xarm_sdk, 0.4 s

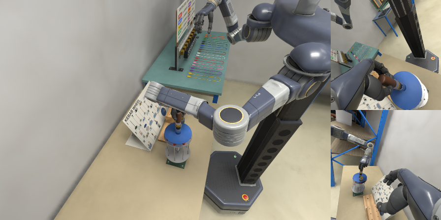R 332 -292 1371, 0 42 -91, 79 55 26, 56, tips 15 11 124, 24 82 125, 7 82 126, -10 40 66, -21 39 60. L 469 124 1124, 0 0 -100, 70 72 0, 24, tips 15 -28 124, 24 -67 125, 6 -67 125, -11 -43 56, -22 -42 51. Base. Camera 474 711 1753, 7 -71 -71, -100 -6 -4
right.set_servo_cartesian([332.0, -291.7, 1371.3, 164.2, -19.2, 130.1])
right.set_gripper_position(495)
right.move_thumb(14.8, 11.3, 124.4)
right.move_index(24.0, 82.0, 125.2)
right.move_middle(6.7, 82.5, 125.6)
right.move_ring(-9.9, 40.1, 66.4)
right.move_little(-21.0, 38.7, 59.7)
left.set_servo_cartesian([469.0, 123.9, 1124.1, -179.9, 0.2, 135.8])
left.set_gripper_position(212)
left.move_thumb(15.5, -27.7, 123.9)
left.move_index(24.4, -66.5, 125.3)
left.move_middle(5.7, -66.7, 125.0)
left.move_ring(-10.5, -43.1, 55.8)
left.move_little(-21.9, -41.7, 50.9)
base.move(0.0, 0.0, 0.0)

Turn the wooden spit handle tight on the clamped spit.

right.set_servo_cartesian([332.0, -292.2, 1371.1, 164.2, -19.2, 130.1])
right.move_thumb(14.7, 11.4, 124.4)
right.move_index(23.9, 82.1, 125.2)
right.move_ring(-10.0, 40.3, 65.5)
right.move_little(-20.7, 38.6, 59.7)
left.set_servo_cartesian([469.7, 123.2, 1124.6, -180.0, -0.2, 110.3])
left.set_gripper_position(81)
left.move_thumb(15.7, -49.0, 117.0)
left.move_index(21.9, -53.6, 121.3)
left.move_middle(5.7, -56.1, 120.8)
left.move_ring(-10.7, -42.8, 55.9)
left.move_little(-21.5, -41.7, 50.9)
